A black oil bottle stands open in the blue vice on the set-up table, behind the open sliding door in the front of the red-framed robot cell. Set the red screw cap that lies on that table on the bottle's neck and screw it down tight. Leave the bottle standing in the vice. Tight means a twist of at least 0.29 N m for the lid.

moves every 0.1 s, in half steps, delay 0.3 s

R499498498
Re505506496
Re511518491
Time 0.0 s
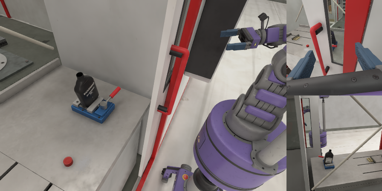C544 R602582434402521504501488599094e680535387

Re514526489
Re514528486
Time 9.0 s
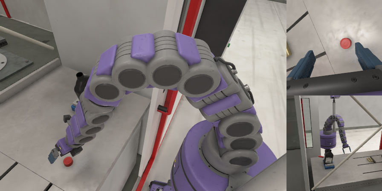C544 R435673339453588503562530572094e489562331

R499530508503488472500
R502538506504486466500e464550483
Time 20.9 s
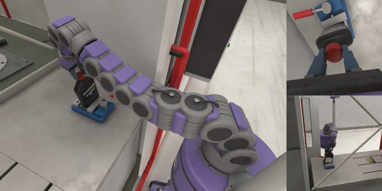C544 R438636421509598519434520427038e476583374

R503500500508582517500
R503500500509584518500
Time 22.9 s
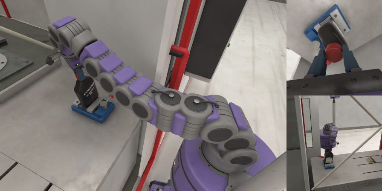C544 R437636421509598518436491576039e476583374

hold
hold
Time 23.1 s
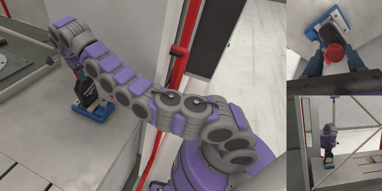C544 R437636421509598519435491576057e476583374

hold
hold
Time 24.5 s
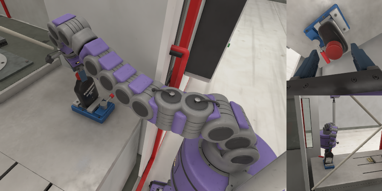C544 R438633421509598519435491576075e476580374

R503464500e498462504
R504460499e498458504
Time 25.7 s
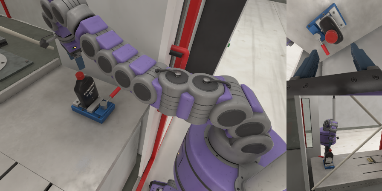C544 R438616421509598519435491576075e476562374

hold
hold
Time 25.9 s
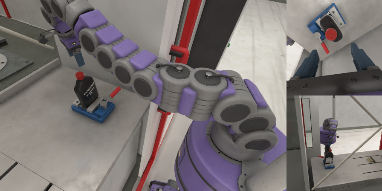C544 R438612421509598519435491576075e476559374

hold
hold
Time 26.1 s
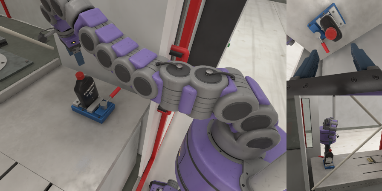C544 R438611421509598519435491576075e476559374

hold
hold
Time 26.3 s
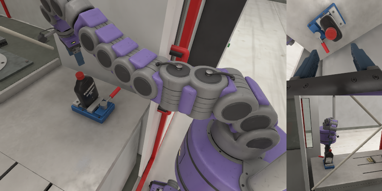C544 R438611421509598519435491576075e476559374

hold
hold
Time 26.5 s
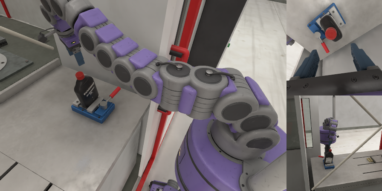C544 R438611421509598519435491576075e476559374

hold
hold
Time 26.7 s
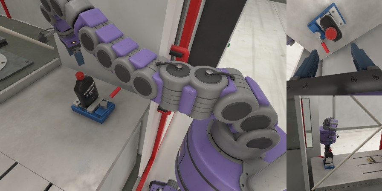C544 R438611421509598519435491576075e476559374

hold
hold
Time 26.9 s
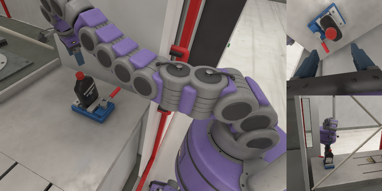C544 R438611421509598519435491576075e476559374

done
